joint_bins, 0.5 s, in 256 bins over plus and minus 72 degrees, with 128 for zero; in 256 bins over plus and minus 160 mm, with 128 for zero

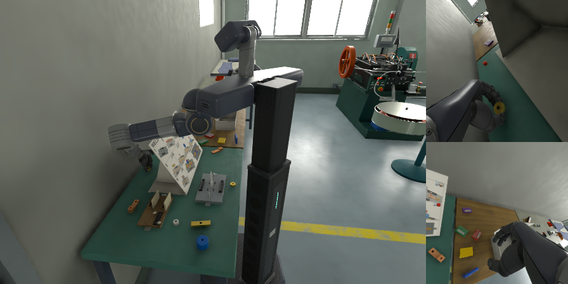R joints 76 76 -52 118 72 -99 29, 419 -320 342, 0 0 -100, 100 0 0, 35, tips 15 22 125, 23 72 126, 6 72 125, -10 40 66, -21 39 60. L joints 52 79 -124 70 130 -27 -62, 532 244 16, 0 0 -100, -62 79 0, 21, tips 15 -29 124, 24 -65 125, 6 -64 125, -10 -40 64, -21 -39 58. Torso joints 623. Base. Camera -577 754 805, 64 -60 -47, -69 -72 -2

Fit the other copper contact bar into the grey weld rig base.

128 128 128 128 128 128 128 93 128 128 128 128 128 128 128 128 128 128 128 128 128 128 128 133 134 126 136 128 131 133 15 128 129 128 128 128 128 128 128 128 128 128 125 128 128 125 128 128 128 128
